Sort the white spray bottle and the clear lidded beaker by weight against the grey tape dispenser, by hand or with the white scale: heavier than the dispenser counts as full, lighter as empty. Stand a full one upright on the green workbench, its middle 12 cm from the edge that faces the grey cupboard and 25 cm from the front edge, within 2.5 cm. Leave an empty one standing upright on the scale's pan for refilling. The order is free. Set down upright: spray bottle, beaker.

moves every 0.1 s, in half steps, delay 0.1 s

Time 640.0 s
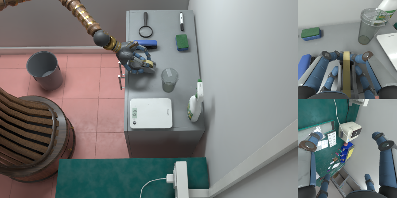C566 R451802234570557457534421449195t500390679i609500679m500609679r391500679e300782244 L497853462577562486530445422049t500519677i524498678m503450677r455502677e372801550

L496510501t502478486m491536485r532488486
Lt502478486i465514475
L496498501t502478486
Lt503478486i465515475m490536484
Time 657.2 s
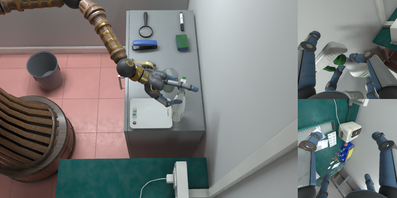C566 R450802234570557457534421449195t500390679i609500679m500609679r391500679e300782244 L531808387584545470466500406023t500522677i616500677m499479678r381500676e415760496

L421506430501526502500e500498496
L422506432501528502500m504536475r501500500e500502496
L422508432500530500500e502500493
L422508432500532500500e504494488
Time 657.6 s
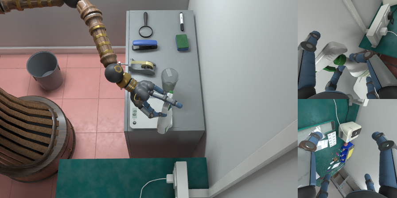C566 R451801234570557457534421449195t500390679i609500679m500609679r391500679e300781245 L517810373578546457451500413023t500522677i616500677m499479678r382500676e415759496

L422504432500532500500t499477486r502500501e503490490
L420504435500532500500e505488481
L422506434499532503500
L422504432499532503500
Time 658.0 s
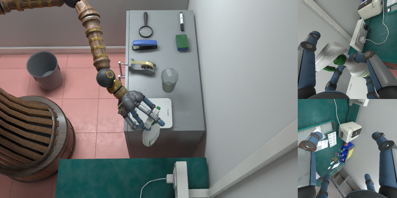C566 R450802234570557457534421449195t500390679i609500679m500609679r391500679e300782245 L500813358566546440433501426023t500522677i616500677m500479678r384500677e416758495

L422508434501532502500
L424504433500530500500
L423504431500528500500
Re506502498 L422506432500526500500e506478450
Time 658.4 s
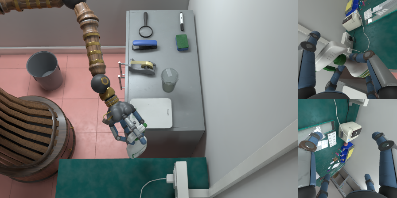C566 R450802234570557457534421449195t500390679i609500679m500609679r391500679e300781245 L481816340548546426416500446023t500522677i616500677m500479678r384500677e417755488

L422504432500524500500
L420506435501520502500
L422506434499516503500
L423512436500510500500
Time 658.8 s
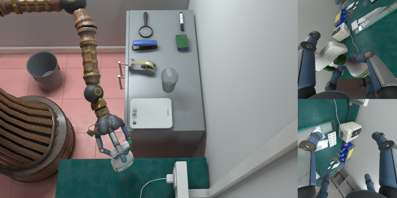C566 R450801234570557457534421449195t500390679i609500679m500609679r391500679e300781244 L464818324535547419408500460023t500522677i616500677m500479678r384500677e418754478

L426520439e500544444
L438528447e496556452
L452536461e495556459
L470538479e493550472
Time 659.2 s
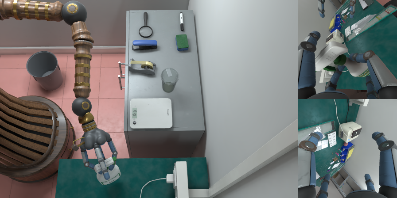C566 R450802234570557457534421449195t500390679i609500679m500609679r391500679e300781244 L450824310533547418407500463023t500522677i616500677m500479678r384500677e417765468

L484540493e493546483
L491530499
L494520502
L497510503e494532496
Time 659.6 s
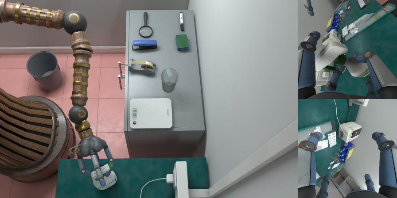C566 R451802234570557457534421449195t500390679i609500679m500609679r391500679e301781244 L447833308533547418407500463023t500522677i616500677m500479678r384500677e416773467

L497508503
L497504503
hold
hold
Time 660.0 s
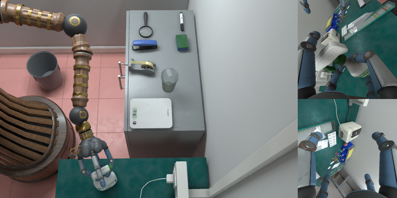C566 R450801234570557457534421449195t500390679i609500679m500609679r391500679e300781244 L447835308533547418407500463023t500522677i616500677m501479678r384500677e415777467

L497502503t499488494m501520489
Lt500501500m500501500
L497502503m500499500
Lt500501500m500499500
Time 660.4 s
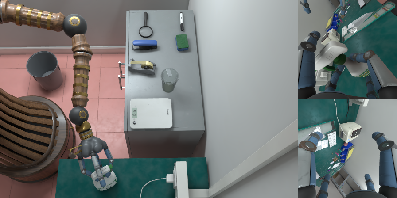C566 R450801234570557457534421449195t500390679i609500679m500609679r391500679e301781244 L447835308533547418407500463026t500524678i616500677m501478679r384500677e415777467

Lt500501499m499499499
L497498503t500502499m499498499
L493492516t500510500i512500493m499489499r487500493
L486484531t500516501i517500491m499481500r483500491
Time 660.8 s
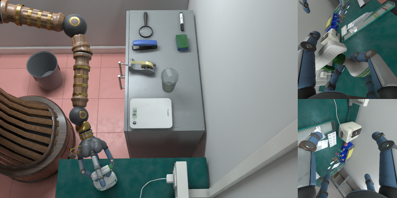C566 R450802234570557457534421449195t500390679i609500679m500609679r391500679e301782244 L447835308533547418407500463031t500526677i616500677m501475678r384500677e415778467

L480476549t500519502i517500490m499480501r481500489
L474470560t500517501i516500489m500483501r484500489
L473470562t500509500i513500490r489500491
L473474558i510500492m500495500r492500493
